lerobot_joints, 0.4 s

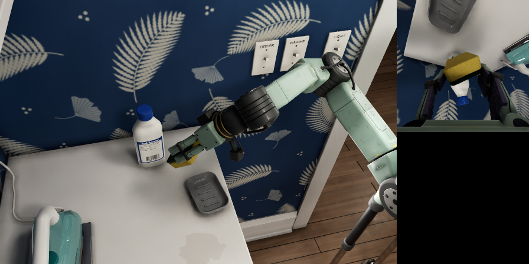R joints 78 109 -64 109 -101 94 -95, 734 -220 171, 51 -38 -77, 74 65 17, 66. Torso joints 608. Camera 835 350 848, -15 -66 -73, -98 22 0
{"j1.pos": 78.0, "j2.pos": 109.1, "j3.pos": -64.2, "j4.pos": 109.4, "j5.pos": -100.8, "j6.pos": 94.2, "j7.pos": -95.5, "grip.pos": 55, "t1.pos": 607.9}

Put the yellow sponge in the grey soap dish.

{"j1.pos": 76.4, "j2.pos": 105.6, "j3.pos": -57.3, "j4.pos": 84.7, "j5.pos": -90.3, "j6.pos": 88.5, "j7.pos": -137.9, "grip.pos": 46, "t1.pos": 608.0}
